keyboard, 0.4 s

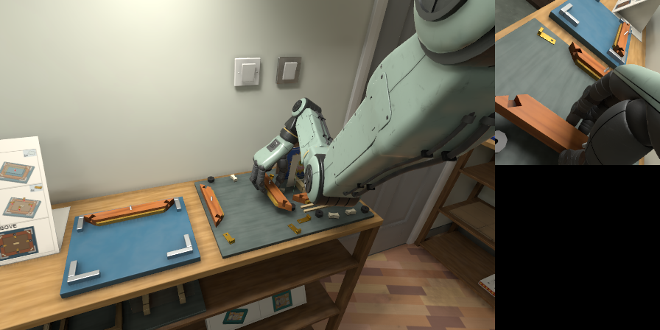R 101 527 733, 6 100 3, -93 7 -37, 30, tips 20 31 149, 31 80 150, 9 80 150, -13 49 71. Base. Camera 588, 3 52 85, 100 -5 0

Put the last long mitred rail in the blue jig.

> r5 x15 ring -1 3 -3
